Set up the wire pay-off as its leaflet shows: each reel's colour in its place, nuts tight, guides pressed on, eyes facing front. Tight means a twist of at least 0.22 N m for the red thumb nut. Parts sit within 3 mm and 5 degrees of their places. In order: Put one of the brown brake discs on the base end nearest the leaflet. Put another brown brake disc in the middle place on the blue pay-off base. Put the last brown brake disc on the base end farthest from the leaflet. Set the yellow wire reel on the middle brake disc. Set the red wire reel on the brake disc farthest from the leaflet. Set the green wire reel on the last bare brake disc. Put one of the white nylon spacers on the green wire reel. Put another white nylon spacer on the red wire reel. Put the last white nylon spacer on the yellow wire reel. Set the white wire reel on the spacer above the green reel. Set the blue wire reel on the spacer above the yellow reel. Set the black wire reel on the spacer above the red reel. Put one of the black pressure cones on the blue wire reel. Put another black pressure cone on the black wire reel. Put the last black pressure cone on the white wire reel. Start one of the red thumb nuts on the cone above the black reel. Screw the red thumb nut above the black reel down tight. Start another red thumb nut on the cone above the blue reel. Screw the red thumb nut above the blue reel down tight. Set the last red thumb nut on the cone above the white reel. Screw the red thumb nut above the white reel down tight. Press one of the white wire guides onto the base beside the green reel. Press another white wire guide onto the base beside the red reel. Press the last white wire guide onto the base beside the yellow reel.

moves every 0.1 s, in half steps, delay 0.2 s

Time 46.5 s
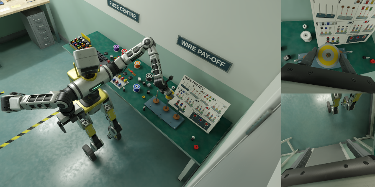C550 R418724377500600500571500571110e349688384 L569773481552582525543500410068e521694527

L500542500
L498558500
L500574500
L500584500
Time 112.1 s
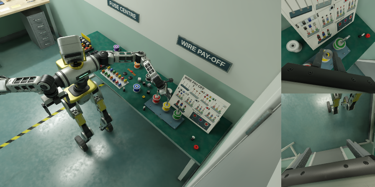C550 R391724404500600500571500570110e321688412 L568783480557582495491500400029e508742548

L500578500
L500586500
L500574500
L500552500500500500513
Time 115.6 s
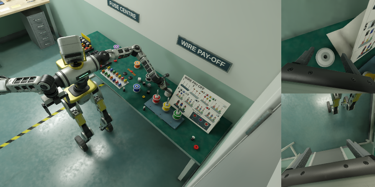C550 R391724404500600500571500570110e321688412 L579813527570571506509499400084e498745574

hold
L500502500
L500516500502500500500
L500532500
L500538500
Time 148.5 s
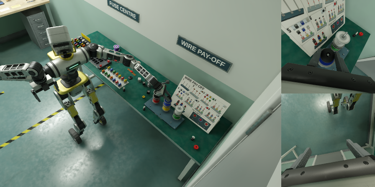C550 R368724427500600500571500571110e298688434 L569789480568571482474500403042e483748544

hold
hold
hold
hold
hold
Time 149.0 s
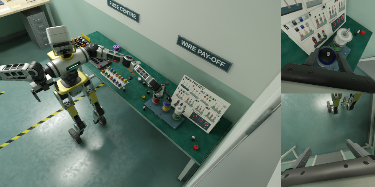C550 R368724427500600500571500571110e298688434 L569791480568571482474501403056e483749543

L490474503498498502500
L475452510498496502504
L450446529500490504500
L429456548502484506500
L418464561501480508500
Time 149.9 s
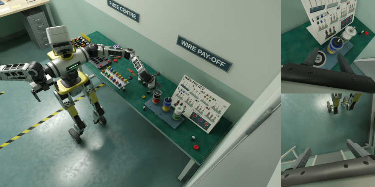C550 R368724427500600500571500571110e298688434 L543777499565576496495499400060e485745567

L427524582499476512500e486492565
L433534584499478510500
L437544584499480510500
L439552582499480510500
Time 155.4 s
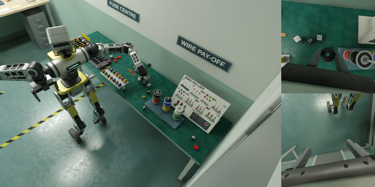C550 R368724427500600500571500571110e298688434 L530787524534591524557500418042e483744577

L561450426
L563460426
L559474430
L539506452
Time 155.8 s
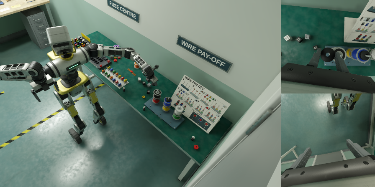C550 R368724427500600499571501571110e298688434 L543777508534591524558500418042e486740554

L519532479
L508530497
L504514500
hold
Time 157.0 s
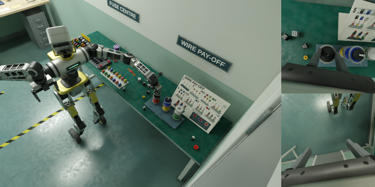C550 R368724427500600500571500571110e298688434 L548790501535591524557500418042e484744545

hold
hold
hold
hold
hold
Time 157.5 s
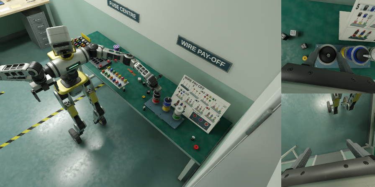C550 R368724427500600500571500571110e298688434 L548792501535590525557500418056e484745544

hold
L494472496
L488442495498498500504
L481422511
L474426534500496500500
L460468560500492500500
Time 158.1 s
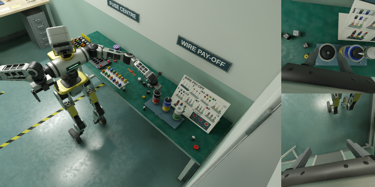C550 R368724427500600500571500571110e298688434 L545782501535591524558500419060e485741547

L449518577500488500500
L444546587500488502500
L442552587500488502500
L440552586500488502500
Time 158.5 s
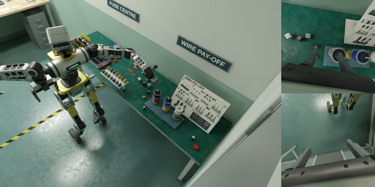C550 R368724427500600500571500571110e298688434 L536781517533591526564499423060e485743566

L441554584500486502500
L443554585500486502500
L443552585502488500500
L443550585500488500500
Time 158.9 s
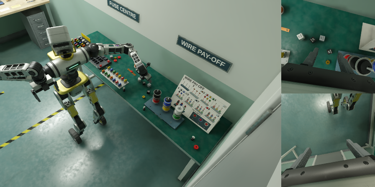C550 R368724427500600500571500571110e298688434 L524792535530591529571499429060e480745586

L445550583500488502500
L454540567500490502500
L467528546500494502500
L482514525
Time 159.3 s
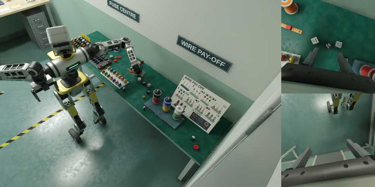C550 R368724427500600500571500571110e298688434 L512802552528591532576499435060e472741601

hold
hold
hold
hold
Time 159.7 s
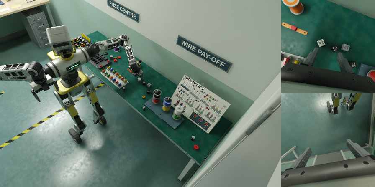C550 R368724427500600500571500571110e298688434 L510804555527591532577500436060e471740604

hold
B495500500
B485500500
B473500500
B462500500
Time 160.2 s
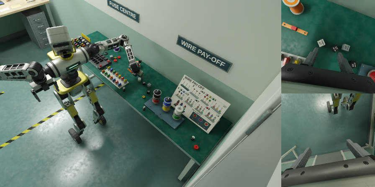C550 R367724428500600500571500571110e297688436 L509804557527591532577500436060e469740606

B453500500
B445500500
B440500500
B436500500
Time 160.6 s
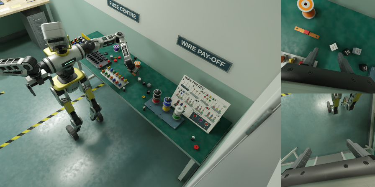C550 R353724442500600500571500571110e283688450 L495804570527591532577500436060e455740619

B433500499
B433500499
B435500500
B439500500
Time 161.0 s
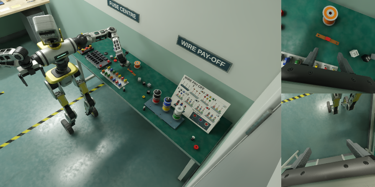C550 R329724465500600500571500571110e263688470 L472804593527591532577500436060e435740639

B444500500
B451500500
B460500500
L502502498 B470500500
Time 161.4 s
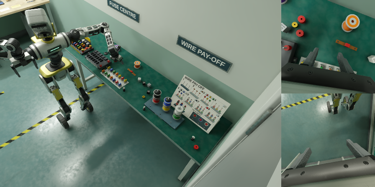C550 R313724482500600499571500571110e245688487 L455804609527591532577499436060e418740657

B481500500
B492500500
hold
hold
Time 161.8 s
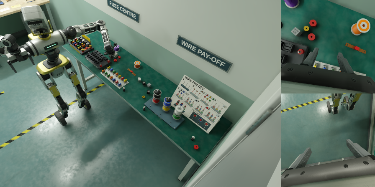C550 R308724486500600499571500571110e239688494 L451804614527591532577499436060e411740663

L485504523500496500500 B499500500
L467508550500494500500
L453512573500490500500
L445516583502488502500
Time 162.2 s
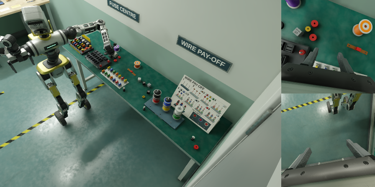C550 R308724486500600500571500571110e239688494 L446805621526591533578500438060e408737667

L440518588502488502500
L440518592500488500500
L440516592500488500500
L438516590500486500500e434448532
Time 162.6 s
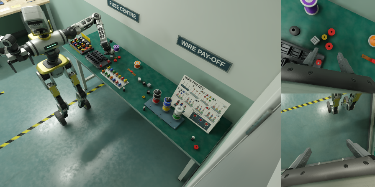C550 R308724486500600500571500571110e239688494 L436809638523591535583500445060e396725677

L440518588500486500500e436452526
L440520588500488500500
L442526587500488502500
L449532579500490502500
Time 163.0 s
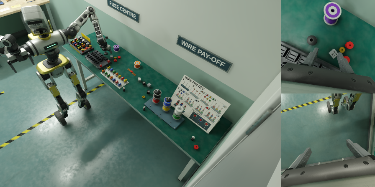C550 R308724486500600500571500571110e239688494 L423813658520591537588500453060e383714682

L467540552500492500500
L485542523
L496528506
hold
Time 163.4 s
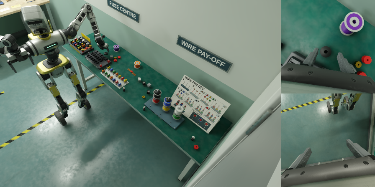C550 R308724486500600500571500571110e239688494 L415821669518591538591500458060e381712683

L500502500
hold
L502502500
L500514502
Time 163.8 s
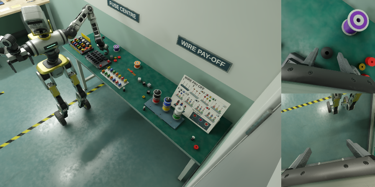C550 R308724486500600500571500571110e239688494 L415822670518591538591500458060e381713683

L500528506502500500500
L500532504
L500530500
L500518500
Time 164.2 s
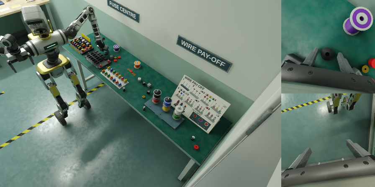C550 R308724486500600500571500571110e239688494 L415827670517590539591501458060e385716682

hold
hold
L500500500500500500460
L500500500500500500460
L500500500500500500460
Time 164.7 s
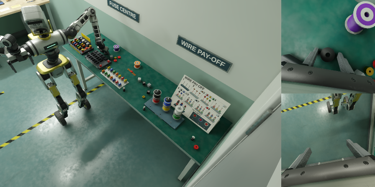C550 R308724486500600500571500571110e239688494 L415829670517590539591501458049e386718682

L500500500500500500490
L500500500500500500490
L500500500500500500490
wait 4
L500474500500500498500
L502444496498500498500
L503418490
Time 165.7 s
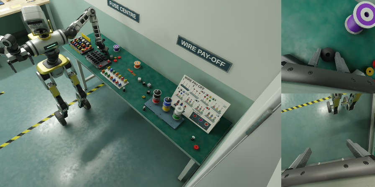C550 R308724486500600500571500571110e239688494 L415829670518590539591501458043e385717682

L505404486
L505396482
L505396482
L507396482
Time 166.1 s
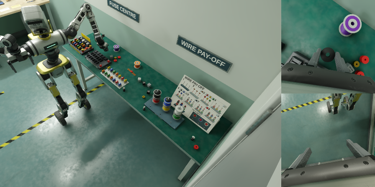C550 R308724486500600500571501571110e239688494 L416810668518591538591499458043e373705683

L507396480
L509396477e448476493
L510400473e458494501
L514406463e484496499
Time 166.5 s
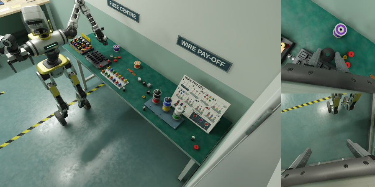C550 R308724486500600500571501571110e239688494 L417788664518591538591499458043e361696680

L521414449e514492493
L526430430
L531446416
L536468408
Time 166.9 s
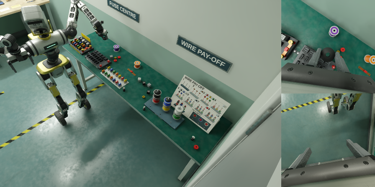C550 R308724486500600500571500571110e239688494 L421766652519590538591499458043e362694679

L538486402
L540506402
L538522404
L533540414
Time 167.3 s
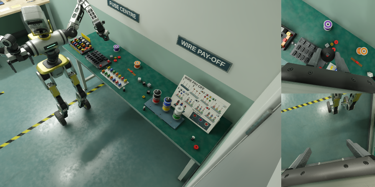C550 R308724486500600499571501571110e239688494 L429762632518590539591500458043e385696672

L529552426
L522552443
L517544459
L509528477
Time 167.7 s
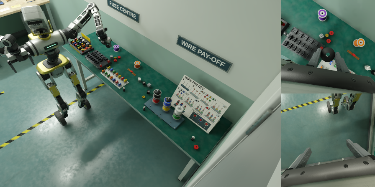C550 R308724486500600499571501571110e239688494 L434771617518590539591500458043e403702660

hold
L500500498
hold
L500500500
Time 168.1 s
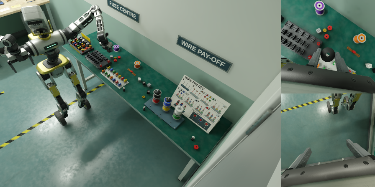C550 R308724486500600500571500571110e239688494 L436776613518591538591499458043e406702657

B502500500
B507500500
B512500500
B518500500
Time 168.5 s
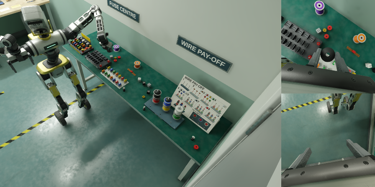C550 R309724486500600499571500571110e239688493 L436775612518591538591499458043e407702656

B523500500
B529500500
B534500500
B538500500
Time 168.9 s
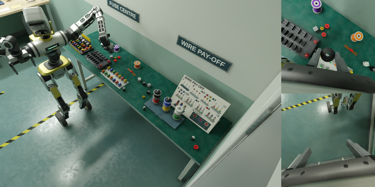C550 R315724479500600499571500571110e246688486 L443775606518591538591499458043e413702650

B543500500
B547500500
B552500500
B555500500
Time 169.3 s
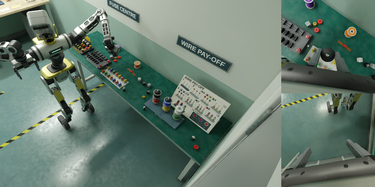C550 R326724468500600499571500571110e259688473 L454775595518591538591499458043e426702637

B559500500
B562500500
B565500500
B568500500
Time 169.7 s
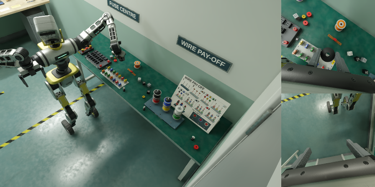C550 R346724448500600499571500571110e277688456 L474775575518591538591499458043e444702619

B570500501
B572500501
B573500500
B574500500
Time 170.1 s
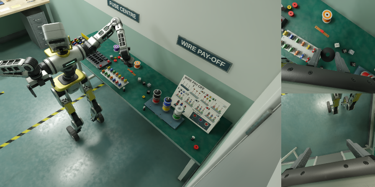C550 R365724430500600500571500571110e298688434 L492776557518591538591499458043e465702598

B575500500
B575500500
B575500500
B575500500
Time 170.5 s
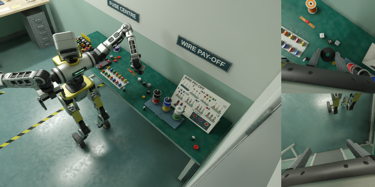C550 R388724407500600500571500571110e321688412 L515776534518591538591499458043e488702575

B574500500
B572500500
B569500500
B567500500
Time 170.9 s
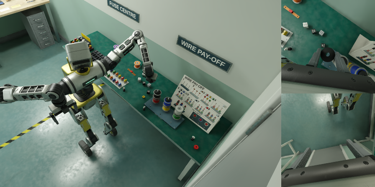C550 R411724384500600500571500571110e344688389 L538776511518591538591499458043e511702553

B565500500
B563500500
B559500500
B555500500
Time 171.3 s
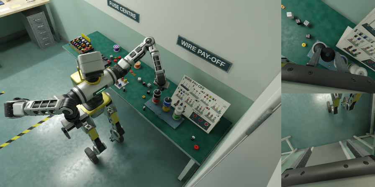C550 R433724362500600500571500571110e364688369 L561776489518591538591499458043e531702533

B551500500
B548500500
B543500500
B538500501
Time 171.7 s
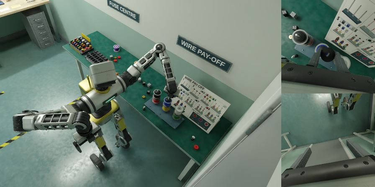C550 R448724348500600500571500571110e380688353 L575776475518591538591499458043e547702517

B533500501
B529500500
B523500499
B518500500
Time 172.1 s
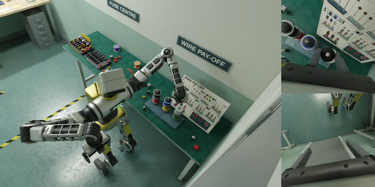C550 R459724336500600500571500571110e391688343 L586776464518591538591499458043e557702507

B512500500
B507500500
hold
hold
